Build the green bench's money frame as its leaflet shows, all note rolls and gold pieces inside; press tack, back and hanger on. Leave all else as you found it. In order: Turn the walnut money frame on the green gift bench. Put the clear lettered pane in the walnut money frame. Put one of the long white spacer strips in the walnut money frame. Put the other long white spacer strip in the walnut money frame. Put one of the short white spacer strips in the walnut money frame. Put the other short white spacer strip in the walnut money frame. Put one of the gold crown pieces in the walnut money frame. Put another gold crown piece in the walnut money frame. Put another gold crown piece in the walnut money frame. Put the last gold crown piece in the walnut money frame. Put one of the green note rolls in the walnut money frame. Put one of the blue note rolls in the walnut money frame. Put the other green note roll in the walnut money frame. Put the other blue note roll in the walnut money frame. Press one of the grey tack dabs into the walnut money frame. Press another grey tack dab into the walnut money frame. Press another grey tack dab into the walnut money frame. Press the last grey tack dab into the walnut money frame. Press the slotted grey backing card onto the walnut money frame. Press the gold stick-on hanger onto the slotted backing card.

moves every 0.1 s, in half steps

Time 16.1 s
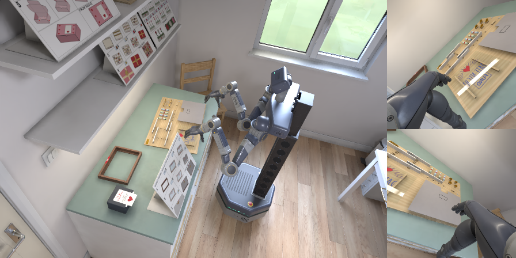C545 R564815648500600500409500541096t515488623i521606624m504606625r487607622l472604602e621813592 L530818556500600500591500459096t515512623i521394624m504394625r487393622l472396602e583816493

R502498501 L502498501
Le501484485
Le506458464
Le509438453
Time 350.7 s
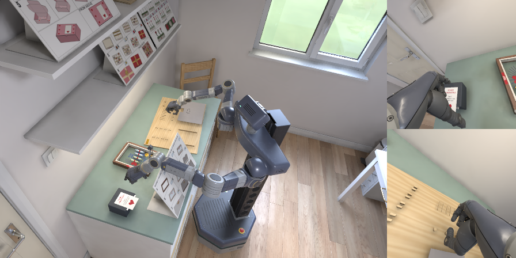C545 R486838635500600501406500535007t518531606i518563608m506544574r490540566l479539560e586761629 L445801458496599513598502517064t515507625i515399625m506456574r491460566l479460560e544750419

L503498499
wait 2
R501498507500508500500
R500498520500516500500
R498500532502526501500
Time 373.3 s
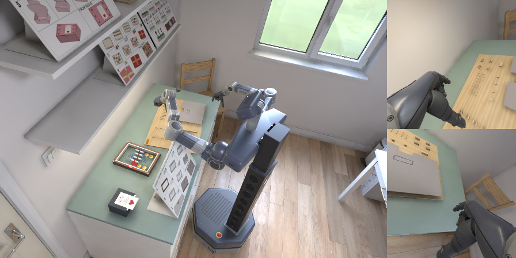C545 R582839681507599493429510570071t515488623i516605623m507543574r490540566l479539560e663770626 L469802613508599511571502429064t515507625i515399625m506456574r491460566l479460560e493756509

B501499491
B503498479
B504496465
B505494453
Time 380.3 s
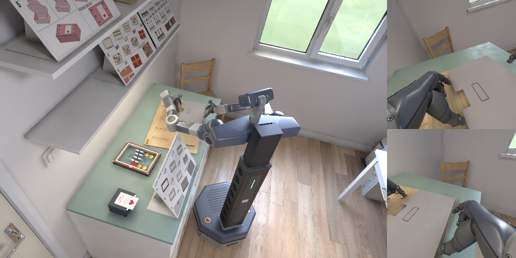C545 R555841649446584510516498599058t515497625i515597625m506543574r490540566l479539560e654787629 L500841661537593495484501401058t515503625i515404626m507456574r491460566l479461560e491794562

R499526493500498500500e498510499 L498522495
R502526496e496512498 L501522498
R503518499 L503518499
R502510501 L504512497
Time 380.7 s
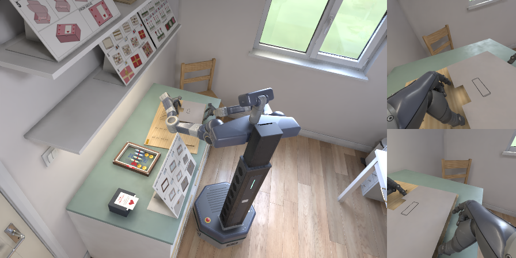C545 R554846648446584510515498599058t515497625i515597625m506543574r490540566l479539560e653789628 L499846661537593495484501401058t515503625i515404626m507456574r491460566l479461560e492796562

R498504499 L505504498
R496500498 L508502497
R496498500 L511502496
R496500500 L511500496t500499500
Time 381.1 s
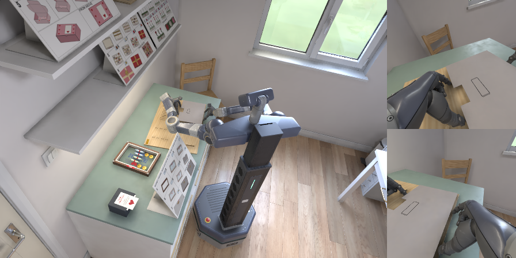C545 R554847648446584510516498599059t515497625i515597625m506543574r490540566l479539560e652789628 L500846661537593495484501401059t515504625i515404626m507456574r491460566l479461560e492797562

R494500499t500501499 L511500496
R492500498 L511500496
R494498499t502501500 L508498497
R496496500i500499500 L505496498m500500499l500499499
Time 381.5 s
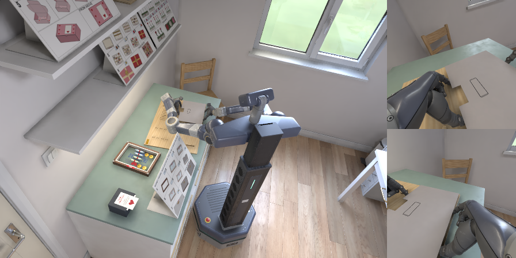C545 R553846648446584509515499599060t512496624i514597625m506543574r490540566l479539560e652789628 L501846660537593495484501401058t514503624i515404626m507456574r491460566l479461560e491797561

R498490499t504502501 L504490500r499500499
R499484497i501499501 L504484500
R499482497t504502501 L505480498
R501480498e499486502 L505478498
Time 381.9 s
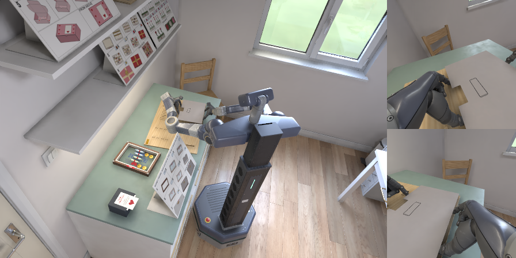C545 R552844648447584510516499599059t514497624i514597626m506543574r490540566l479539560e651789628 L501844660537593495485501401058t513503624i515403626m507456573r490460565l478460559e491796561

R500474500i502499500e499484502 L505472498
R500466500t502502500e499482502 L505466498
R501464498t501501500i501500500m500500499r500500499l500500499e499480502 L505464498
R499466497t500502500 L506464496
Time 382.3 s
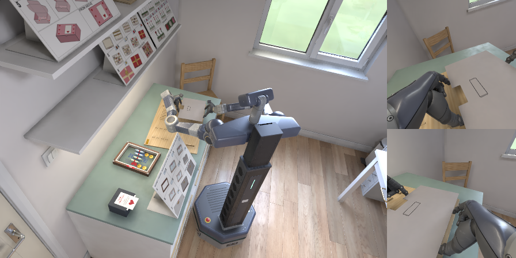C545 R552838648446584510516499599058t515497624i515597625m506543574r490540566l479539560e652785629 L501838660537593495485501401058t513503624i514403626m507456573r490460565l478460559e490793561

R501476498t500501500i500499500m500500498 L505476498
Rr500500499 L505488498
Li501501500m500500499l501500499
R500498500
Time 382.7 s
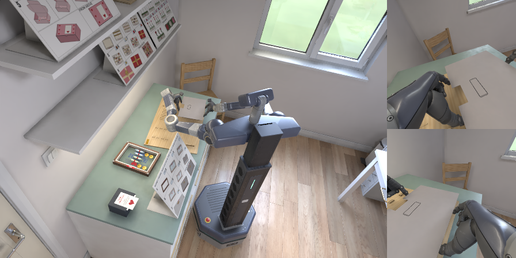C545 R552836648447584510516499599058t514498624i514597625m506543572r490540565l478539559e652783629 L501835660537593495485501401058t513503624i514404625m507456573r490460565l479460558e490792561

hold
Lt502499500
hold
Li501501500
Rm500500501
hold
R501494498 L505496498
R506482505499498502500 L509482500500496500500e498486499
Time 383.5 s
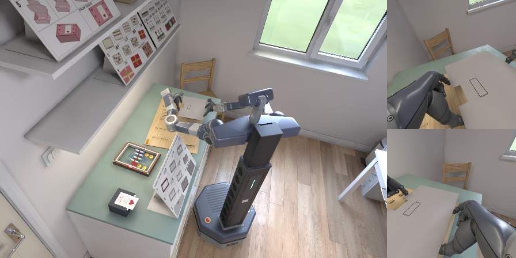C545 R552835648446584510516499599058t513498624i514597625m506543573r490540565l478539559e652783629 L501835660537593495485501401057t514502624i515404625m507456572r490460565l479460558e490792561

R514466513499494502500 L515466501500494500500m500500501l500500501e495478496
R520452519502490501500t502500500 L521450502502492501500e494474495
R523444522502488501500 L523442502500490500500e495468493
R525440526500488500500 L526440502500488500500
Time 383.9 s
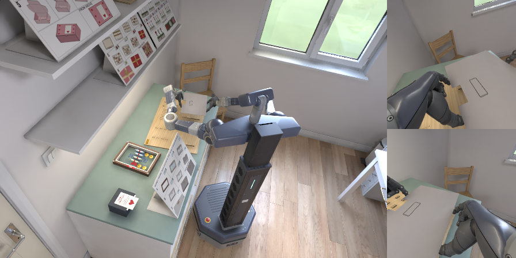C545 R557825653446584506509499600058t513497624i514597625m506543573r490540565l478539559e659778629 L505825661537593498492501400057t514502624i515404625m507456573r490460565l478460559e488786559

R526444528500486500500 L528444502500486500500
R533456538500480500500e555482493 L533458505501482498500
R540472546500476500500e558488491 L541474507501478498500
R543486552499476502500e554498489 L546486507500476500500
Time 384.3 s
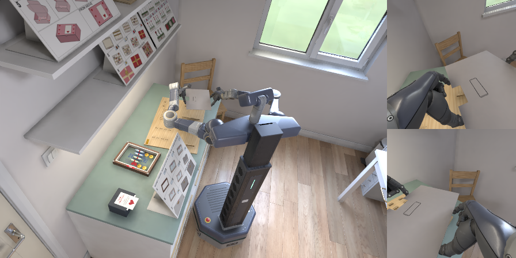C545 R564817662446584498494499600058t514497624i514597625m506543573r490540565l478539559e671774627 L512817663537593503507501400057t513502624i515404625m507456573r490460565l478460559e487780557

R543496554499474502500e550510489 L547492508500474500500
R540498555502474501500e538512490 L547496508502474501500
R538498554502474501500 L547498508502474501500
R534504552500474500500 L546504507500474500500e510468516
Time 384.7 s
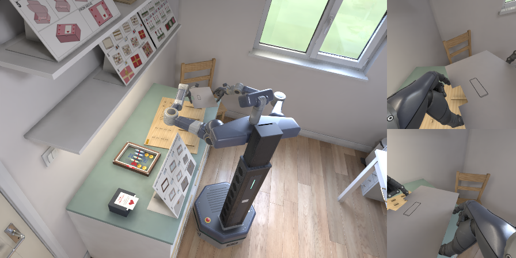C545 R573817674447584487475499597058t514497624i514597625m506543573r490540565l478539559e680776625 L521817665536593511526501403057t513502624i515404625m507456573r490460565l478460559e487774557

R529512550500476500500 L543510508500476500500e513464520
R524530541502480501500 L538528505500480500500
R518546531502484501500 L531544504500484500500
R515552525501486498500 L527552504503486499500
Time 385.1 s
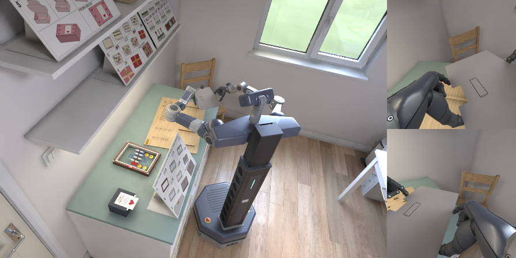C545 R578825683449583480462498592058t514497624i514597625m506543573r490540565l478539559e680785625 L528825666534593515539501408057t513502624i515404625m507456573r490460565l478460559e489769561

R510554520501488498500 L522554504503488499500
R507548517500490500500 L519546503500490500500e510512520
R505538512500492500500 L515536501500492500500e512504521
R503520504501494498500 L511518501e507504512
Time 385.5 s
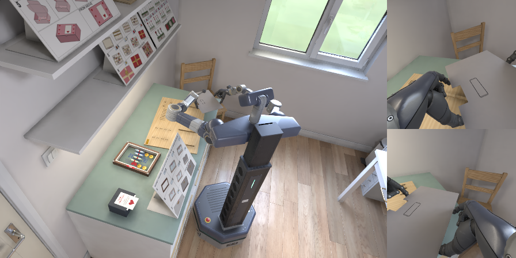C545 R580834687450583477456499590058t514497624i514597625m506543573r490540565l478539559e677794624 L531834667533593518546501411057t513502624i515404625m507456573r490460565l478460559e491772565

Le504504506
hold
hold
hold
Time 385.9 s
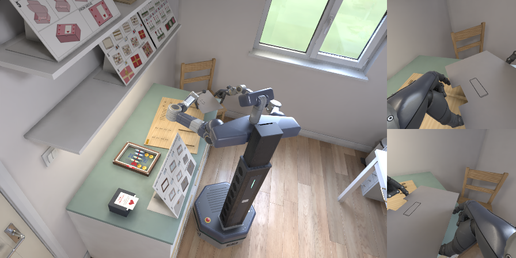C545 R580835687451584477455499589058t514497624i514597625m506543573r490540565l478539559e677794624 L531834667533593518546501411057t513502624i515404625m507456573r490460565l478460559e491772565

R498500495 Le507480508
Le515456514
Le520444514
Le525444517
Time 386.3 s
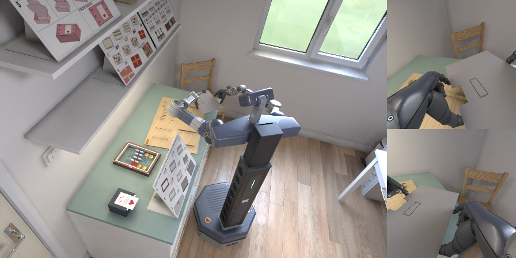C545 R580835687451584477455499589058t514497624i514597625m506543573r490540565l478539559e677794624 L531835667533593518546501411057t513502624i515404625m507456573r490460565l478460559e493764566

Le526448515
hold
hold
hold
hold
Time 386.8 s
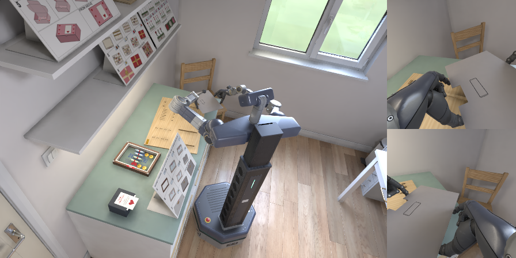C545 R580835687451584477455499589058t514497624i514597625m506543573r490540565l478539559e677794624 L531834667533593518546501411057t513502624i515404625m507456573r490460565l478460559e496757568

R499490493e497492501 L501490498e505492504
R499476493e497478501 L501476498e505478504
R498462495e495466502 L503462499e503468504
R498452495e495458502 L504450497e501464503
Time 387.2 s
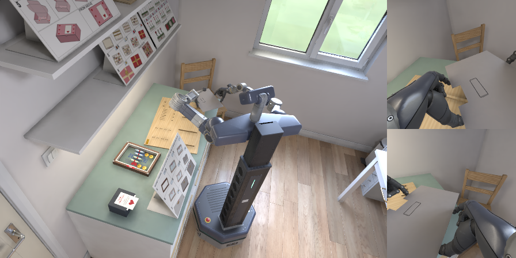C545 R580829687451584477455499589058t514497624i514597625m506543573r490540565l478539559e677790625 L531829667533593518546501411057t513502624i515404625m507456573r490460565l478460559e497752568

R498452495e495458502 L504450497e499464502
R498458495e496460500 L501456498e500466504
R498458495e496460500 L501460498e502464505
R498460495e496462500 L501460498e502464505
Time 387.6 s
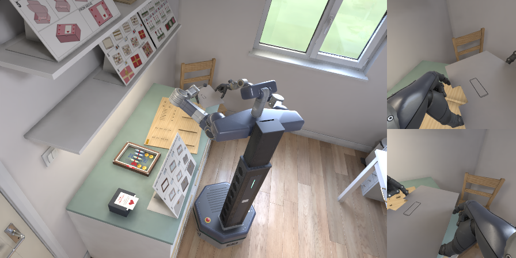C545 R580819687451584477455498589058t514497624i514597625m506543573r490540565l478539559e677780625 L531819667533593518546501411057t513502624i515404625m507456573r490460565l478460559e497743567

R498460495e496462500 L503458499e502466505
R498460495e496462500 L503460499e502468505
R498460495e496464500 L503462499e502468505
R498462495e496464500 L502464496e502468505
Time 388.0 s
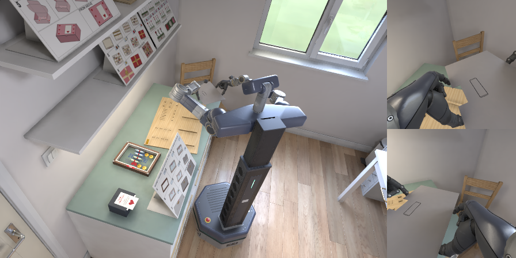C545 R580810687451584477455499589058t514497624i514597625m506543573r490540565l478539559e677772625 L531810667533593518546501411057t513502624i515404625m507456573r490460565l478460559e497734568

R498472495e496468500 L502470496e501472507
R498486495e496480500 L503484499e501484507
L503496499e501498507
Le500506504
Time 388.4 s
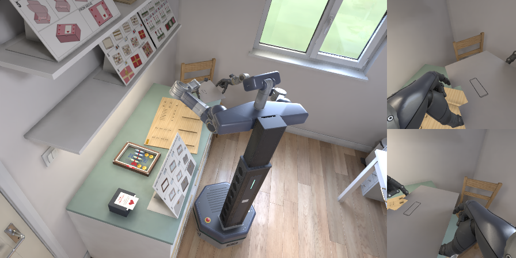C545 R580808687451584476455499589058t514497624i514597625m506543573r490540565l478539559e677767625 L531808667533593518546501411057t513502624i515404625m507456573r490460565l478460559e497729568

R498498495
hold
hold
B497502507
B492507521
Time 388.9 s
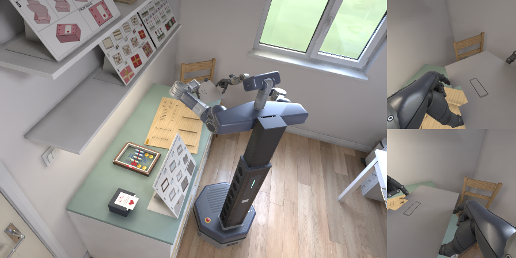C545 R579808687451584476454499589058t514497624i514597625m506543573r490540565l478539559e676767624 L530808667533593518546501411057t513502624i515404625m507456573r490460565l478460559e496730567

B485512537
B479517551
B474520561
B473521566
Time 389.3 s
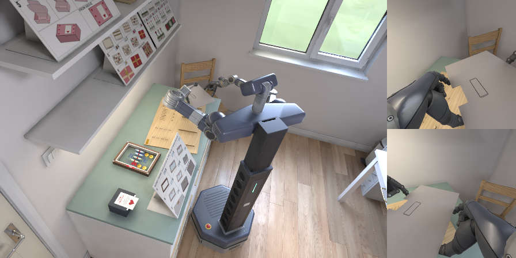C545 R551808670455584469442499581058t514497624i514597625m506543573r490540565l478539559e657767623 L506808643530593523559501419057t513502624i515404625m507456573r490460565l478460559e487729539

B473521565
B475519560
B479516551
B485511538
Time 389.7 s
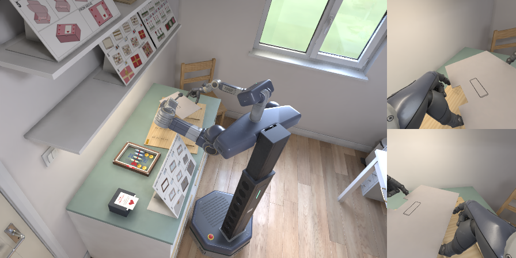C545 R519808643462584462428499569058t514497624i514597625m506543573r490540565l478539559e632767616 L480808608526592528572501431057t513502624i515404625m507456573r490460565l478460559e480730503

L506498506499500501500 B492506521
L507500507 B497503510
R504502504499500501500 B497506514
B493513529
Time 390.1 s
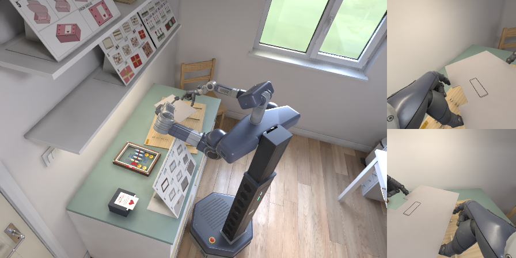C545 R512808636463584459424499566058t514497624i514597625m506543573r490540565l478539559e625767614 L474808599523593529576501435057t513502624i515404625m507456573r490460565l478460559e480730493

B489521546
B485526558
B483529565
B482529567
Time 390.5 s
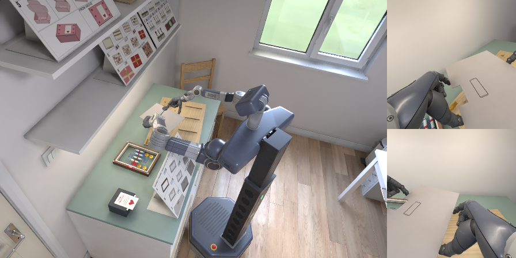C545 R484808606471584454415499552058t514497624i514597625m506543573r490540565l478539559e601767605 L453808563518593533586501449057t513502624i515404625m507456573r490460565l478460559e477729461

B484527564
B486523556
B489519544
B493513530
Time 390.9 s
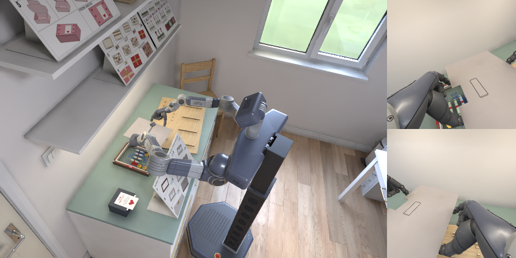C545 R463808572479584450407499537058t514497624i514597625m506543573r490540565l478539559e577767591 L440808525513593535593501464057t513502624i515404625m507456573r490460565l478460559e480729429

B497505513
hold
hold
hold
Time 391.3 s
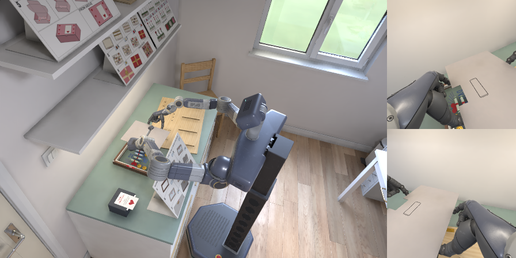C545 R461808569480584449406499535058t514497624i514597625m506543573r490540565l478539559e574767589 L439808521512593535594501466057t513502624i515404625m507456573r490460565l478460559e481730425

hold
hold
hold
hold
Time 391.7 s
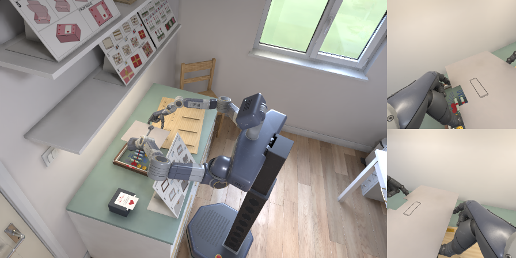C545 R460808568480584449406499534058t514497624i514597625m506543573r490540565l478539559e574767589 L438808520512593536594501466057t513502624i515404625m507456573r490460565l478460559e481729424

hold
R504516499 L504516499
R503538497 L505538496
R502558495 L505560496
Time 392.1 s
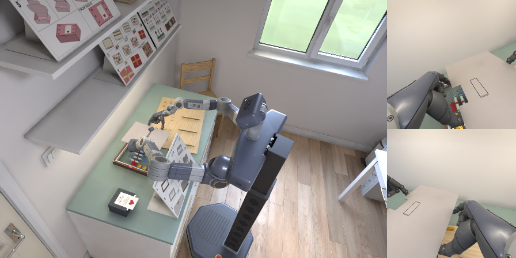C545 R461812568480584449406499534058t514497624i514597625m506543573r490540565l478539559e574770588 L439811520512593535594501466057t514502624i515404625m507456573r490460565l478460559e481732425

R500572496 L503574497500498500500e487544518
R500578496 L504578499e488548519
R503576497 L504576499e490556512
R503562497500498500500 L506564498e493550509
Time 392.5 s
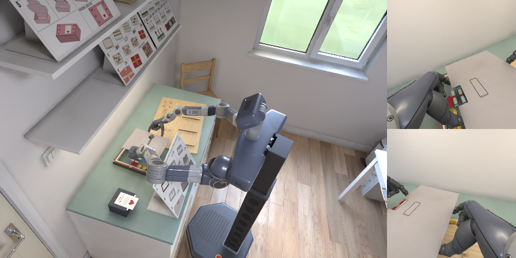C545 R460829568480584449406499534058t514497624i514597625m506543573r490540565l478539559e574779585 L439828520512593535594501467057t514502624i515404625m507456573r490460565l478460559e478742427

R502544495 L505544496
R502522495 L503522497
R503506497
hold
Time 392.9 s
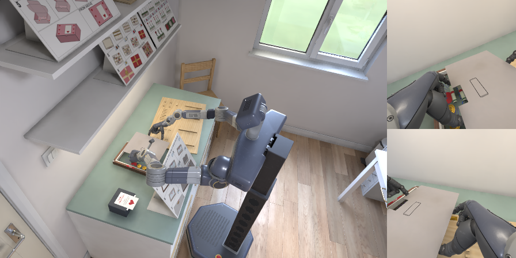C545 R460835567481584449406499533058t514497624i514597625m506543573r490540565l478539559e573783583 L439835519512593536594501467057t514502624i515404625m507456573r490460565l478460559e478747427

hold
hold
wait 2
R492498486502500499500 L493500488498500501500
R481500473506500498500e472484489 L481500477496500501500
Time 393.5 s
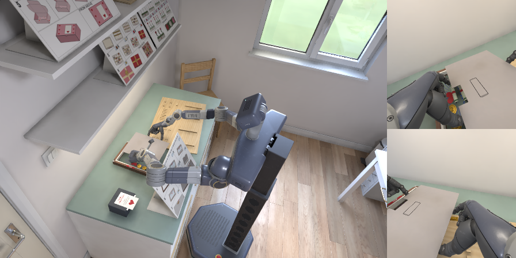C545 R459835566481584450406499534058t514497624i514597625m506543573r490540565l478539559e572782583 L438835518511593535594501467057t514502624i515404625m507456573r490460565l478460559e478747427

R474502465508500499500e464482484 L473502469496500501500e501502491
R471500464506500500500e462486480 L472502466494500502500e501512485
R470502460506500498500 L471504464494500502500
R467502459507502497500 L471504462494500502500e501510487
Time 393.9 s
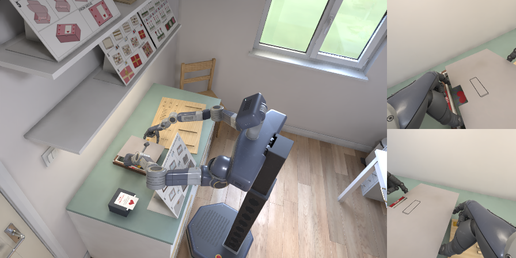C545 R452836558483587454406499534058t514497624i514597625m506543573r490540565l478539559e565779579 L431836510510595531594501467057t514502624i515404625m507456573r490460565l478460559e478747424

R465502458509502496500 L468502461493500505500e501518485
R467502457509500496500 L469502463491500504500
R480506469518500495500 L481506477487500505500
R494510485525500493500 L496512495481500507500
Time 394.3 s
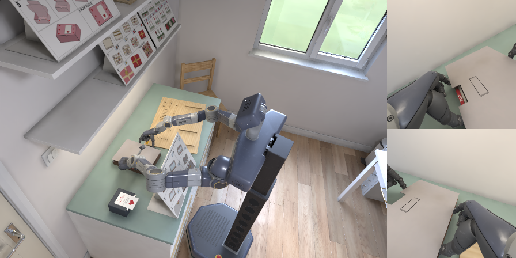C545 R446838551486592464406499534058t514497624i514597625m506543573r490540565l478539559e555775573 L424838503507597523594501466057t514502624i515404625m507456573r490460565l478460559e478749421

R500510496529500491500 L505512507478500509500e495506536
R501508497527500492500 L507510508478500509500e495516532
R503506497519500493500 L507508506485498506500e497518520
R503504497509502496500 L505506502493498503500e498510518
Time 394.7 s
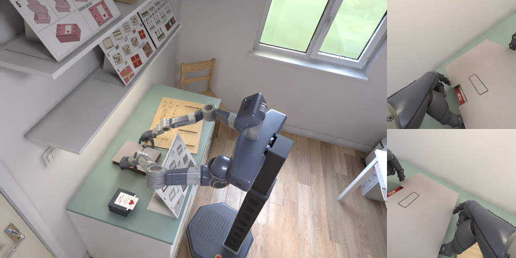C545 R446840551491598480406499534058t514497624i514596625m506543573r490540565l478539559e550770569 L425840503503599510594501467057t514502624i515404625m507456573r490460565l478460559e478751426

R503504497506500498500 L505504502497500503500
R506504498504500499500 L505502502497500503500
R505502502r500500501 L503500501t501500500i500499500r500500501
R507502506t501498500i501502500m500500501l500500501 L501498497t501502500i500498500m499500501
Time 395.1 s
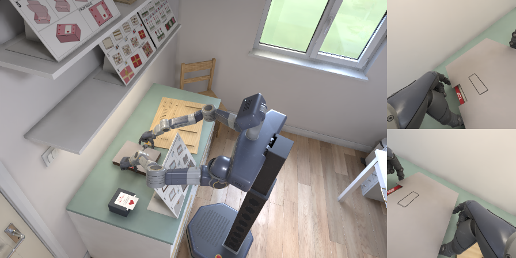C545 R446841551492598482406499534058t515497624i515596625m506543573r490540565l478539559e550769568 L425841503501600508594501467057t514502624i515404625m507456573r490460565l478460559e477751428

R507502508t501497500 L500498494t501503500i500497500l500501501
R507500508i500502500 L500496494t501503500
R507492506 L500490496
R503482503 L503482497l501500500
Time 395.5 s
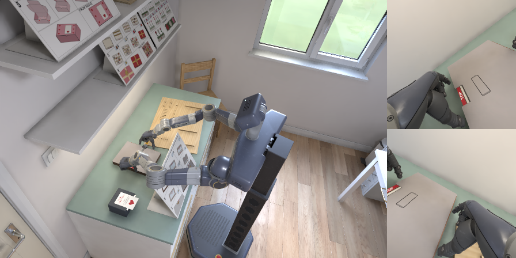C545 R447840552492598482406499534062t515494624i515599625m506543574r490540566l478539560e550769569 L424840502501600508594501467062t514505624i515401625m506456574r490460566l478461560e478750427

R503476501e496484501 L504478499
R504478500 L504480500
R504486500 L503488501
hold
